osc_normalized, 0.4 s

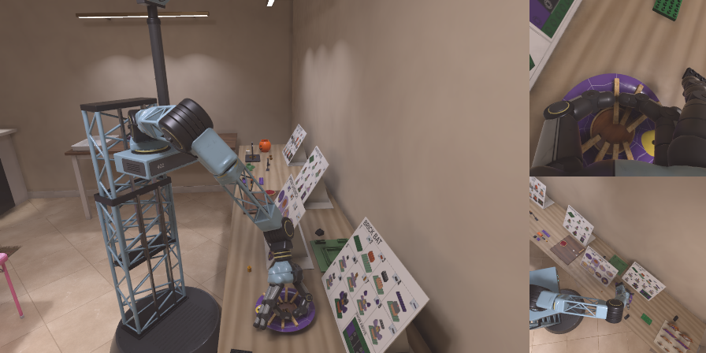R 805 -139 30, 41 -42 -81, -60 -79 12, 3, tips 0 -16 158, 30 110 168, 0 10 160, -30 109 170. Base. Camera 1153 -839 792, -50 80 -34, 85 53 -2

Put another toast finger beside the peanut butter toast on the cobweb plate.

[0.000, 0.000, 0.000, 0.000, 0.000, 0.000, 0.86, 0.000, -0.008, 0.000, 0.000, 0.037, -0.025, 0.000, 0.033, -0.001, 0.000, 0.033, -0.030, 0.000, 0.000, 0.000]
